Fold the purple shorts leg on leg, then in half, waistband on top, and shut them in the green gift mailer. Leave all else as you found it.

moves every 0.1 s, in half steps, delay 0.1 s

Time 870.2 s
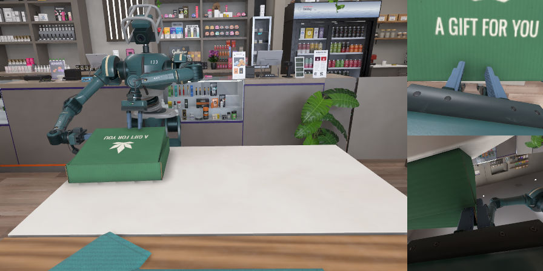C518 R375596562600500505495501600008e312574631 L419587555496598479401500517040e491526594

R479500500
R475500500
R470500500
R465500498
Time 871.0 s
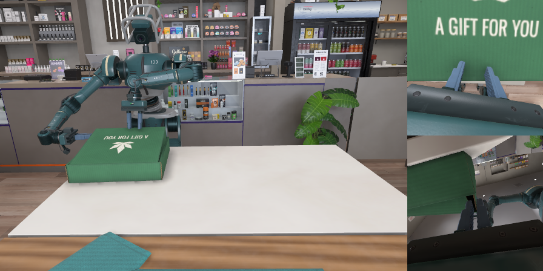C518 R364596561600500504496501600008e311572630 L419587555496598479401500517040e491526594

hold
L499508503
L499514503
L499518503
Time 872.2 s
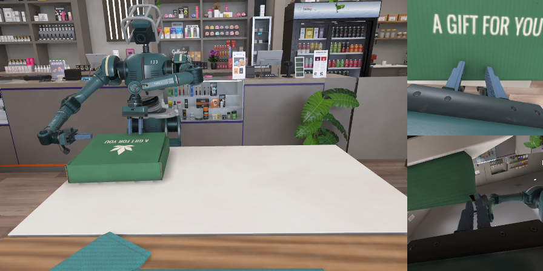C518 R364596561600500505495501600008e311572630 L419594556496598479401499517040e491530594

L501514502
L500514500e495498498
L500514500e495498498
L500510500
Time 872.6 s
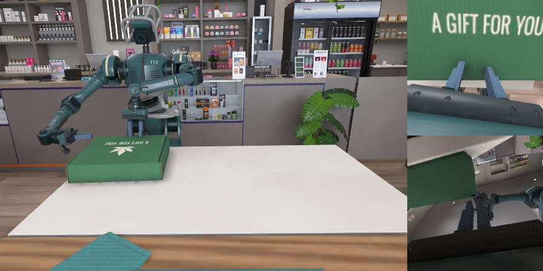C518 R364596561600500505495501600008e311572630 L419597557496598479401500517040e490531594

L500508500
L500508500
L500508500
L500506500
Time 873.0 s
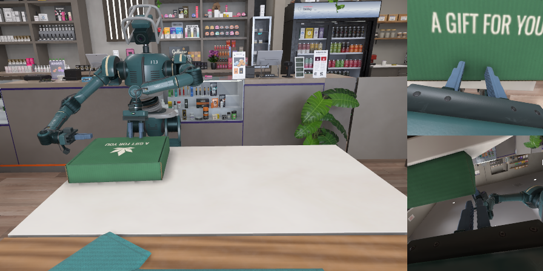C518 R364596561600500505495501600008e311572630 L419599557496598479401500517040e490532594

L500504500
hold
hold
hold
R487496500500500500507 L500494500
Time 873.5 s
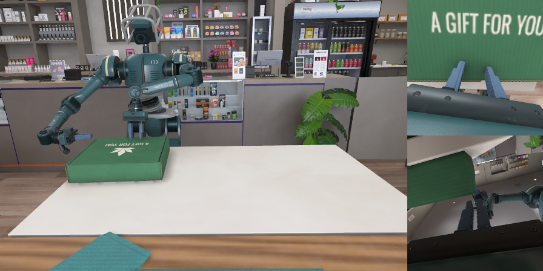C518 R364596561600500505495501600008e311572630 L419600557496598479401500517040e490532594

R476492501500500500515 L500486500
R472490503 L500476500
R473488505500500500510 L500472500500500500512
R475488504 L503466501
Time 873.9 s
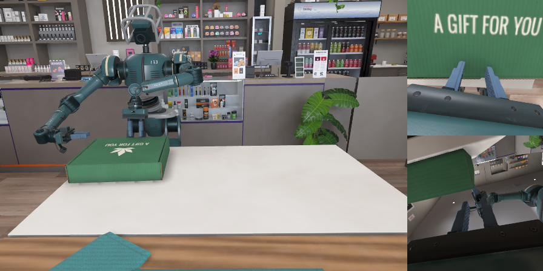C518 R359594562600500504496501600028e309571630 L419596557496598480401500517040e490531594

R476488506500500500513 L505458506500500500522
R477486508500504500500 L508450511
R479484507500510500518 L512446514499500498515
R480482508500512500500 L514450518
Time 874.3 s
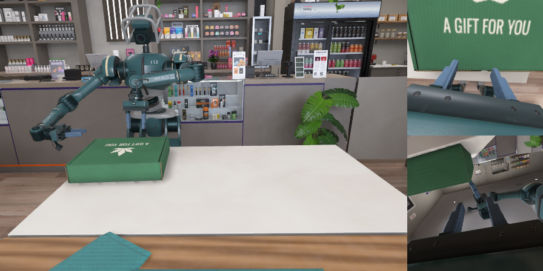C518 R354591563600500502498501600047e306569633 L420586559496598479401500517068e493526594

R479480511500512500518 L516454521502500499511
R481478515500512500500 L517460520e520476508
R482476516500510500518 L520464521500500500509e523472510
R482476521500510500500 L522468525e526480511
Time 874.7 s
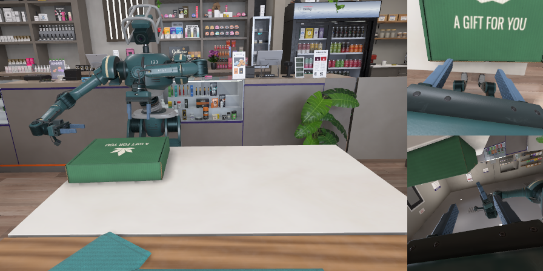C518 R350587566600500493507501600074e299567641 L424576563497598480401500517088e497521596

R483474523500512500518 L525472525500498500509e529488512
R484472524499512498500 L527474526e530486514
R482470525499512498517 L531476529500500500509
R483470527500510500500 L535480531
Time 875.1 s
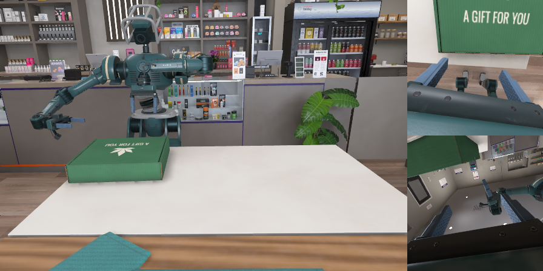C518 R346581571599500484516501599101e292562651 L429570569497598479401500516105e503517598

R487470527500510500500e470452538 L534484530
R493482517e482466525 L519490519
R497494506500502500500 L505498506502500499500
hold
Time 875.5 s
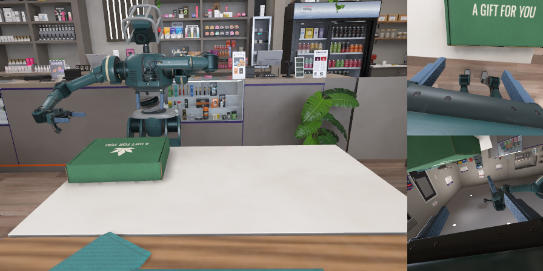C518 R344576576598500478522501598110e287554659 L435567574497598479401500516110e510515602

hold
hold
hold
hold
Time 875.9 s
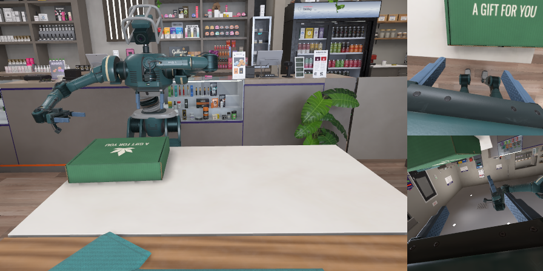C518 R344576576598500478522501598110e287553659 L435567574497598480401500516110e510515602

hold
hold
hold
hold
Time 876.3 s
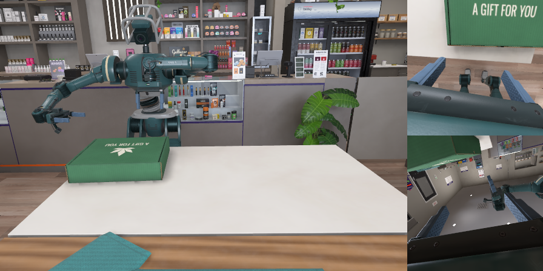C518 R344576576598500478522501598110e287553659 L435567574497598480401500516110e510515602

hold
hold
hold
hold
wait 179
done
